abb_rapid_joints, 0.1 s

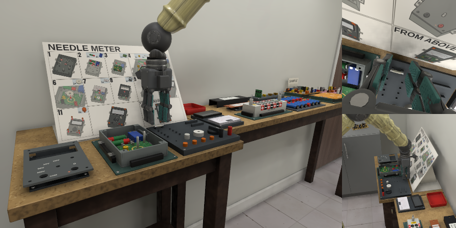R joints 138 24 16 107 -45 -42 50, 720 -262 36, 0 0 -100, -30 -95 0, 40. Torso joints 538. Camera 268 216 219, 61 -75 -26, -77 -64 2
MoveAbsJ [138.0,23.8,15.9,107.4,-44.7,-42.4,50.0], vmax, fine, tool0;
g_MoveTo 39.8;
Set_torso [537.8];

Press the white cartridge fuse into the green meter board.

MoveAbsJ [137.3,23.5,15.5,107.5,-44.9,-41.4,50.2], vmax, fine, tool0;
